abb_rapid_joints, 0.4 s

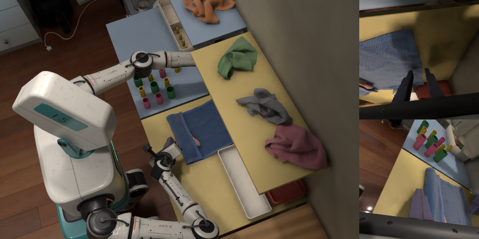R joints 73 25 -111 123 16 -43 26, 352 106 25, 32 69 -65, 88 3 47, 0. L joints 77 19 -93 30 -49 71 -89, 638 123 29, 3 -64 -77, 100 4 0, 34. Torso joints 302. Base. Camera 267 -600 1515, 9 46 -88, 93 -35 -9
T_ROB_R: MoveAbsJ [73.0,25.3,-111.4,122.9,15.6,-42.7,26.1], vmax, fine, tool0;
T_ROB_R: g_MoveTo 0.0;
T_ROB_L: MoveAbsJ [77.2,19.1,-92.7,29.7,-48.6,71.0,-89.0], vmax, fine, tool0;
T_ROB_L: g_MoveTo 33.6;
Set_torso [302.4];
Set_base [0.0,0.0,0.0];

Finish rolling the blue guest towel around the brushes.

T_ROB_R: MoveAbsJ [73.0,25.4,-111.4,122.8,15.6,-42.6,26.1], vmax, fine, tool0;
T_ROB_L: MoveAbsJ [76.0,17.6,-92.4,26.9,-48.5,71.1,-90.5], vmax, fine, tool0;
T_ROB_L: g_MoveTo 37.9;
Set_base [0.2,0.0,0.0];
